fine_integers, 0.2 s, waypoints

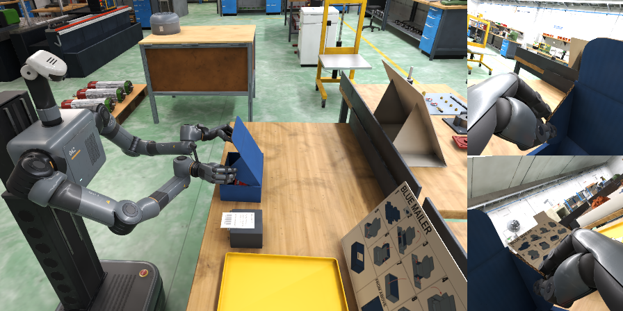R 648 76 148, 97 19 -14, 23 -94 26, 1, tips 18 38 123, 24 55 126, 6 57 123, -13 50 119. L 652 313 151, 83 -30 -47, -45 -86 -24, 1, tips 18 -39 124, 24 -58 126, 6 -54 122, -13 -50 121. Base. Camera 739 -913 843, -7 84 -53, 100 6 -4
64818,7635,14821,22824,5347,20267,132,1837,3812,12309,2417,5511,12587,560,5677,12270,-1289,5030,11941,65211,31341,15077,25374,-8207,15954,55,1829,-3889,12360,2445,-5809,12612,560,-5378,12188,-1286,-5027,12070,0,0,0

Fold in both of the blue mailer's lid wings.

64441,7825,13186,22313,4957,20624,0,1779,5270,11732,2296,3853,11930,560,5709,12191,-1320,5021,11943,64468,31022,13400,25138,-7967,16424,30,1743,-5601,11664,2307,-4179,12008,560,-5424,12258,-1249,-5024,12071,-2,0,-4
